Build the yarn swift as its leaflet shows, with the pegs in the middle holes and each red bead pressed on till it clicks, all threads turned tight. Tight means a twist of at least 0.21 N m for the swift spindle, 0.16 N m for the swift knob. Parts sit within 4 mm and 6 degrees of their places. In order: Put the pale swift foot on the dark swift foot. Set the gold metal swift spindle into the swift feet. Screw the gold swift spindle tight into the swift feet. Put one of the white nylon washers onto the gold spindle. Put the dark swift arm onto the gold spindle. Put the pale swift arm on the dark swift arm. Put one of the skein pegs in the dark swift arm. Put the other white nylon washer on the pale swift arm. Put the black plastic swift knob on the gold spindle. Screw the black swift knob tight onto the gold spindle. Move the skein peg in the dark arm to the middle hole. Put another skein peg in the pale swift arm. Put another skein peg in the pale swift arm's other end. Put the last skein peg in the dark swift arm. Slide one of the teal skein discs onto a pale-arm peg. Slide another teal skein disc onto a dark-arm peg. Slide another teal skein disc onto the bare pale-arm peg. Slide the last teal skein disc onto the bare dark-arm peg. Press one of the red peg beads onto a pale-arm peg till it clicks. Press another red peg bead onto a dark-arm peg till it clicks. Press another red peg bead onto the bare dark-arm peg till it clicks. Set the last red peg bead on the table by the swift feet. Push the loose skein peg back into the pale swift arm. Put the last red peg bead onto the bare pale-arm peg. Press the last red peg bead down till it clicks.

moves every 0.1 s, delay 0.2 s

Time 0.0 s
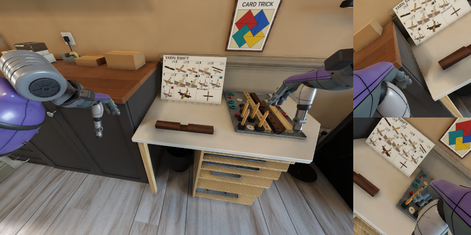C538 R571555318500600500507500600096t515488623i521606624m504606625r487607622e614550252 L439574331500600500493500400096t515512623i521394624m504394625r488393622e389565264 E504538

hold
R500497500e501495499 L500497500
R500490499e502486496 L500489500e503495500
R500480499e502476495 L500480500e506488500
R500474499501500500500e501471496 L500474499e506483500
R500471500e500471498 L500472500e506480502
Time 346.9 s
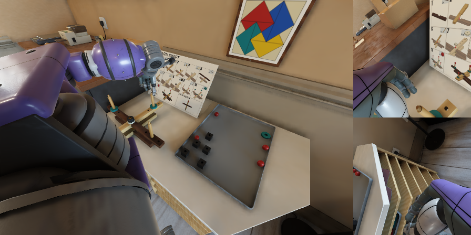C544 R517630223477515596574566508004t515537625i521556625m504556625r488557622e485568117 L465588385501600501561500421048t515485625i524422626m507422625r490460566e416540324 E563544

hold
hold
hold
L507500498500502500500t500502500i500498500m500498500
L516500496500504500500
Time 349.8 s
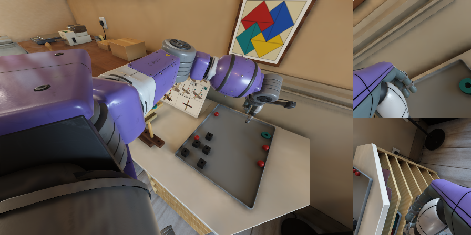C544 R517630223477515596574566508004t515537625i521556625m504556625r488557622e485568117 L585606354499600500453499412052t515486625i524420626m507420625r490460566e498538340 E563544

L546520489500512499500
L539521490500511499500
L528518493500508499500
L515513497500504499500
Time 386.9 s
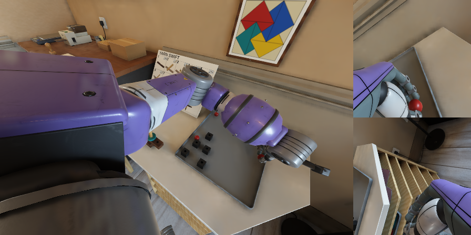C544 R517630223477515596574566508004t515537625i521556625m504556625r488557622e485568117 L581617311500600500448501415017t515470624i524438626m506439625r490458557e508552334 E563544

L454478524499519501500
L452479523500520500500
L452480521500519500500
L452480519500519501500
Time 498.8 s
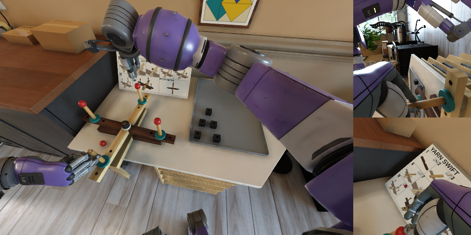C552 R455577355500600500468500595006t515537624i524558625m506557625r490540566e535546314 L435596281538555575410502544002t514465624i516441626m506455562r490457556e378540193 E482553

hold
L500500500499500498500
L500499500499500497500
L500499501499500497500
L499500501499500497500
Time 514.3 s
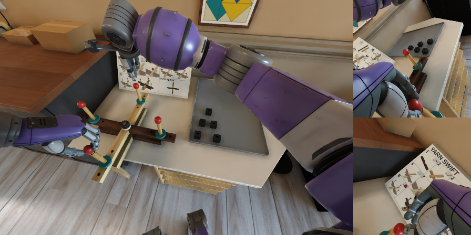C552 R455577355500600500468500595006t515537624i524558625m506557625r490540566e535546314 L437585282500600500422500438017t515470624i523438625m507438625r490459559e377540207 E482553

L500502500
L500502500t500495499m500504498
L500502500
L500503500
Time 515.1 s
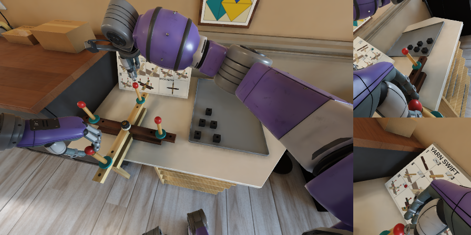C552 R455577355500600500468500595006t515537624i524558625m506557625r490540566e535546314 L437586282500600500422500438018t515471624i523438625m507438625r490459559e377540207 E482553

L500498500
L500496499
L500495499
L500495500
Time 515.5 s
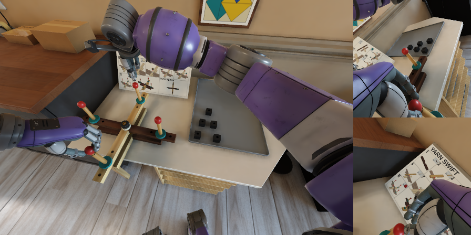C552 R455577355500600500468500595006t515537624i524558625m506557625r490540566e535546314 L437586283500600500422500438018t515471624i523438625m507438625r490459559e377540207 E482553

hold
L501499500
L500501500
hold
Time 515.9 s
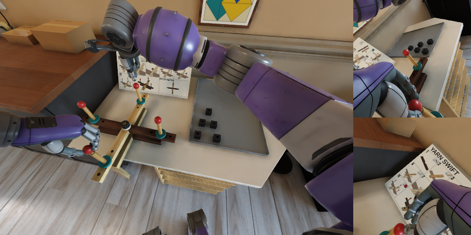C552 R455577355500600500468500595006t515537624i524558625m506557625r490540566e535546314 L437584282500600500422500438018t515471624i523438625m507438625r490459559e377540207 E482553

L500501500
hold
hold
hold
L500501500
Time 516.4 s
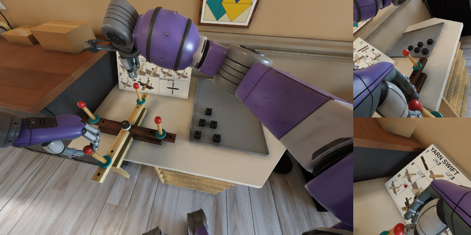C552 R455577355500600500468500595006t515537624i524558625m506557625r490540566e535546314 L437585282500600500422500438018t515471624i523438625m507438625r490459559e377540207 E482553

hold
L500502500
hold
L500502500
hold
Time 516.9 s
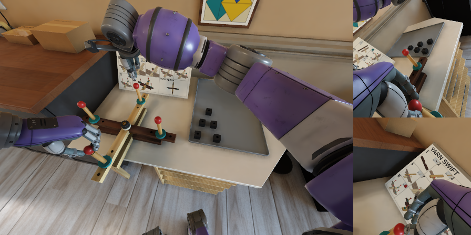C552 R455577355500600500468500595006t515537624i524558625m506557625r490540566e535546314 L437585282500600500422500438018t515471624i523438625m507438625r490459559e377540207 E482553

L500502500e499495499
Le499495499
hold
hold
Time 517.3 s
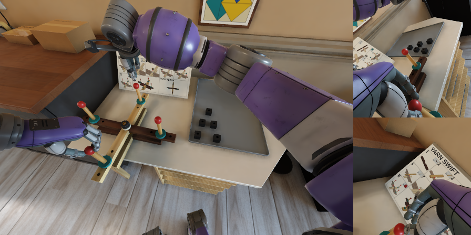C552 R455577355500600500468500595006t515537624i524558625m506557625r490540566e535546314 L437586282500600500422500437018t515471624i523438625m507438625r490459559e377539207 E482553

L500501500
L500503500
L500503500
L500502500
L500501500
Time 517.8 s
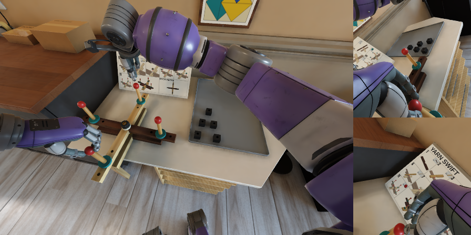C552 R455577355500600500468500595006t515537624i524558625m506557625r490540566e535546314 L437586282500600500422500437018t515471624i523438625m507438625r490459559e377539207 E482553

hold
hold
Lt501496500m499502500
Lt500499500i500501500m500501500
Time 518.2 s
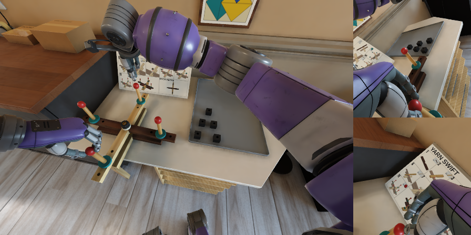C552 R455577355500600500468500595006t515537624i524558625m506557625r490540566e535546314 L437587282500600500422500437018t515471624i523438625m507438625r490459559e377539207 E482553

Lt500501500i500499500m500499500
Li500498500
Lt500502500i500497500m500498500
Lm500498500
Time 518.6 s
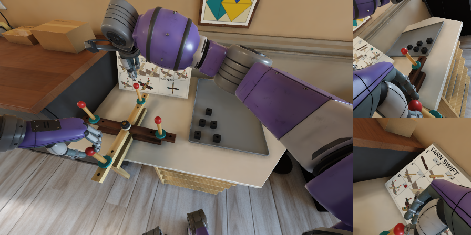C552 R455577355500600500468500595006t515537624i524558625m506557625r490540566e535546314 L437587282500600500422500438020t515472625i523437625m506437625r490459559e377539207 E482553

hold
Li500498500m500498500r500501503
R500501500 Lm500498500r500501505
R500506499 L500498500r500501505
R499511498 L499496500
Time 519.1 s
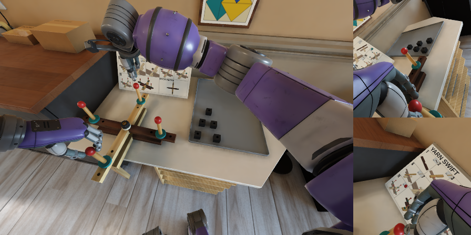C552 R455577355500600500468500595006t515537624i524558625m506557625r490540566e535546314 L437587282500600500422500438024t515473625i523435625m507435625r490459560e377539207 E482553

R499511499 L499494500r500500502
R499509499 L499492500t500496500i500502500m500502500
R500507500 L500492500t500494500i500505500m500504500
R500507500 L500494500m500504500
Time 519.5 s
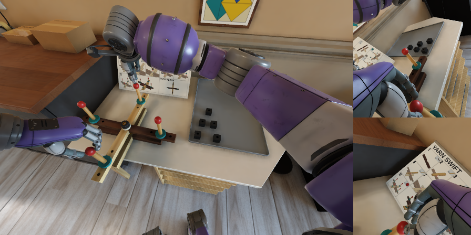C552 R455581354500600500468500595006t515537624i524558625m506557625r490540566e535548313 L437585282500600500422500438025t515473625i523433625m507433625r490460565e377538207 E482553

Lt500496500i500505500m500504500
R500502500 Lt500493498i500503499m500503499
Lt500499500i500501500m500501500
Lt500499500
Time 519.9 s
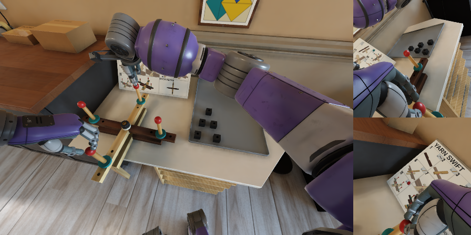C552 R455583354500600500468500595006t515537624i524558625m506557625r490540566e535549313 L437583282500600500422500438015t515468625i523438625m507438625r490460566e377538207 E482553

Lt501493498i500504499m500503499r500500499
Lt500499500i500501500m500501500r500500501
Lt500497499i500501500r500500501
Lt501489496i499505498m499505498r500500498
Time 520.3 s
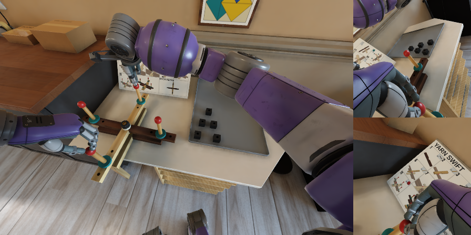C552 R455583354500600500468500595006t515537624i524558625m506557625r490540566e535549313 L437583282500600500422500438006t516462623i524441625m507440624r490460565e377538207 E482553

Lt499502501i500502501m500502501r499500500
Lt500496499i500502499m500503499r500500499
Lt499507503i501498502m500498502r500500501
R500501500 L500501500m500500501
R500504500 L500503500i500499501r500500501
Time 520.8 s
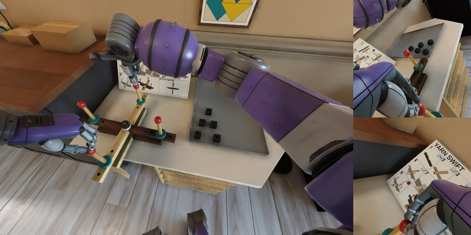C552 R455583354500600500468500595006t515537624i524558625m506557625r490540566e535549313 L437583282500600500422500438000t515459623i523444624m506443624r490460565e377538207 E482553

R500506500 L500506500
R499508500m500501501 L501508499t500501500
R499510500 L501509499t500501500
R499511500m500504503 L501509499
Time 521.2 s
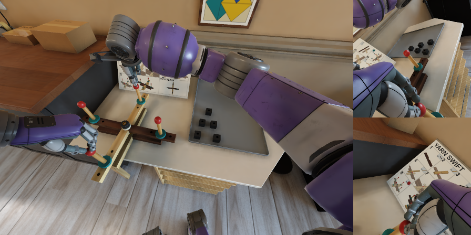C552 R454584355500600501468499595005t515536624i524558625m506555623r490540566e535549313 L437584283500600501422501437005t515463625i523443626m506444624r490460566e377538207 E482553

R499512500t501503500i499499500m500504503 L500509499m500497502
R499511500t501507498i499497499m500502502r500501498 L500509499
Rr500500497
Lm501496503
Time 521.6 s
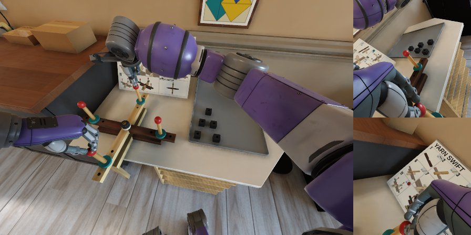C552 R454584355499600501468499595005t514536624i524557625m506554622r490540566e535550313 L437584283500600502422501437005t515464624i523443626m506444624r490460566e376539207 E482553

Rt501507498i500499500m500500502r500500497
Rt501508498i500499500r500500497 L499509500t501500500m501495504
Rt501509497i500498499m500499501 L499511500
Rt502510497r500500497
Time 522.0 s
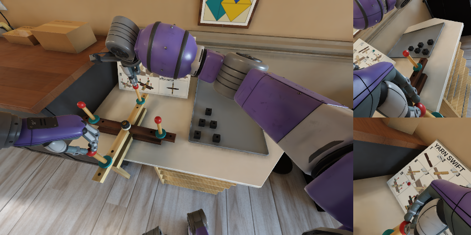C552 R454584355499600501468499595002t514537624i523555624m506555622r490540562e534549313 L437584283500600502422501437005t515464624i523443626m506444624r490460566e376539207 E482553

Rt501508497 L499511499t500499500m500494504
hold
Rr500501498 Lm500493505
Rt502510497r500501498 Lm501492505
R500510500t502511497i499498500m500498501r500501498 L498510500
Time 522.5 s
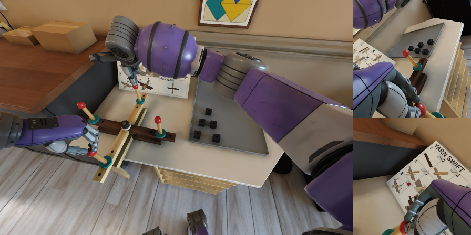C552 R454584355499600501468499595001t515538623i523553624m506555622r490540559e534549313 L438585283500600502422501438006t515464624i523443626m506445624r490460566e376539208 E482553

R501508500r500501498 L498508500m501491505
R502503499r500501499 L498505500
R502495499t501509497i500498499r500501499e500500500 L497501500t500499500
R501486500t501506498i500499499m500499501 L498493500m500499501
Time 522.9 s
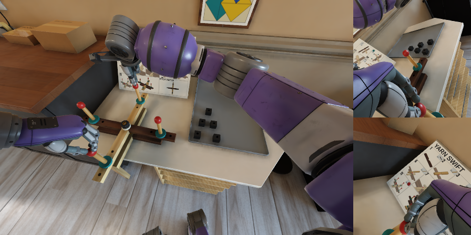C552 R454584355500600501468499595000t515540623i523554625m506555623r490542556e535549313 L437585282500600501422501438007t515463624i523443626m507439627r490460566e377539207 E482553

R500481500t500499500i500501500m500501501 L499485500m499505497
R500483500t499492502i501503501m500503502r500499506 L500481500m499506497
R500491500 L500482500
R500498500 L499488500m500502499
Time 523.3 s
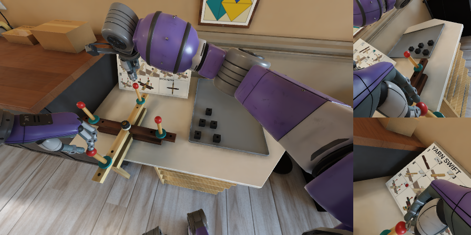C552 R455578354500600500468500595000t515543622i523555624m506555624r490543556e535547313 L437581282500600500422500438007t515463624i523443626m506440627r490460566e377538207 E482553

Rt500498501r500499505 L500494500
Rr500499505
hold
hold
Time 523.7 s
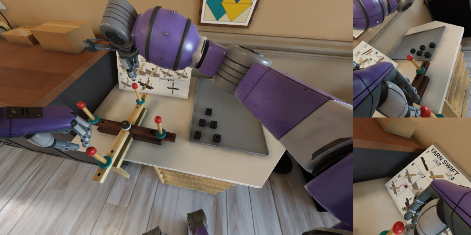C552 R455577354500600500468500595005t514536624i524557625m506557625r490541564e534546313 L437576282500600500422500437006t515463624i523443626m506443625r490460566e377537207 E482553

hold
hold
hold
hold
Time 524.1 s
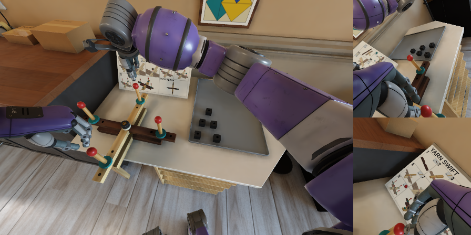C552 R455577354500600500468500595005t515536624i524557625m506557625r490541566e534546313 L437576282500600500422500438006t515463624i523443626m506443625r490460566e377537207 E482553

hold
hold
hold
R500496500t500497500i500504500m500504500 L500496500t500503500i500497500m500497500
R501491500t500491500i500509500m500509500 L499491499t500509500i500492500m500491500
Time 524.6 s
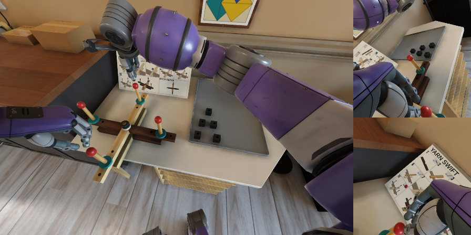C552 R455577354500600500468500595005t515536624i524557625m506557625r490541566e534546313 L437577282500600500422500438006t515463624i523443626m506443625r490460566e377537207 E482553

R504484497t500488500i500512500m500512500 L499484495t500512500i500488500m500488500
R508480492 L498481489i500491500m500491500
R515479486 L496480480
R521482481 L495483473
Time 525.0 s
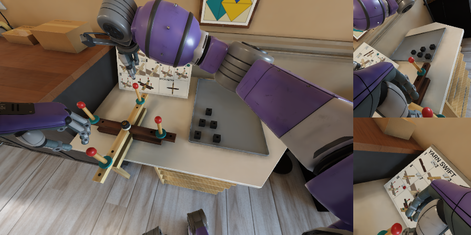C552 R456572353500600500468500595024t515527624i524566625m506567625r490541566e535545314 L437572281500600500422500438024t515472624i523434626m506433625r490460566e377536207 E482553

R525485477 L494486467
R527487475 L493488463
R526489476 L493489465
R523491479 L495491470
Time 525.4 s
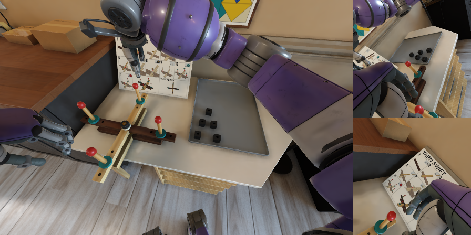C552 R464565346500600501468499595030t514524624i524569625m506569625r490541566e542542315 L434565269500600501422500437030t515476624i523431626m506431625r490460566e377532196 E482553

R517494485e516494500 L496494478
R511496490e512492500 L497496486
R505498495e506494500 L498498493
Re502497500
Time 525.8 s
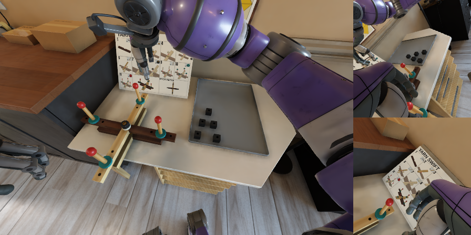C552 R473562338500600501468499595030t514524624i524569625m506569625r490541566e551541315 L432562258500600501422500437030t515476624i523431626m506431625r490460566e381528180 E482553

hold
hold
hold
hold
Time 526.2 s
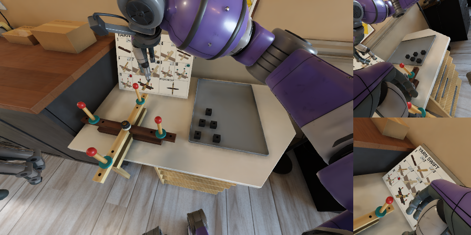C552 R474562337500600500468500595030t514524624i524569625m506569625r490541566e553540315 L432562257500600500422500438030t515476624i523431626m506431625r490460566e382527178 E482553

hold
hold
hold
hold
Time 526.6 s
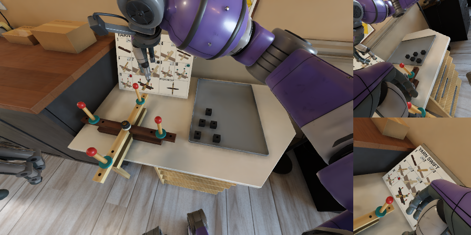C552 R473562337500600500468500595030t514524624i524569625m506569625r490541566e553540315 L432562257500600500422500438030t515476624i523431626m506431625r490460566e382527178 E482553

hold
hold
hold
hold
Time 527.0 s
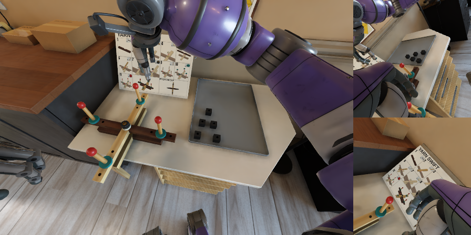C552 R473562337500600500468500595030t514524624i524569625m506569625r490541566e553540315 L432562257500600500422500438030t515476624i523431626m506431625r490460566e382527178 E482553

done
